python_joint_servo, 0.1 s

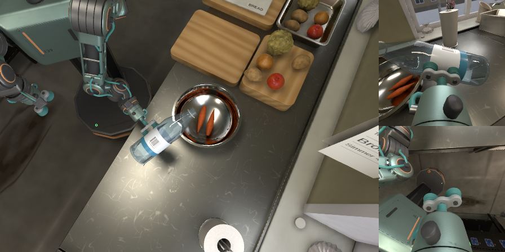R joints 152 5 59 86 61 -66 117, 462 -20 376, -2 11 -99, 84 -53 -8, 40. L joints 138 -6 25 128 70 37 38, 578 253 195, 86 40 -31, 28 -89 -36, 0. Torso joints 662. Camera 864 306 1093, -28 9 -96, 29 96 1
right.servo_j([2.661, 0.085, 1.027, 1.507, 1.058, -1.150, 2.047])
right.gripper.move(0.040)
left.servo_j([2.402, -0.097, 0.433, 2.228, 1.222, 0.653, 0.659])
left.gripper.move(0.000)
torso.move(0.662)

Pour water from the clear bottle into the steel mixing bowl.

right.servo_j([2.662, 0.088, 1.030, 1.511, 1.058, -1.148, 2.049])
left.servo_j([2.416, -0.053, 0.433, 2.252, 1.198, 0.699, 0.744])
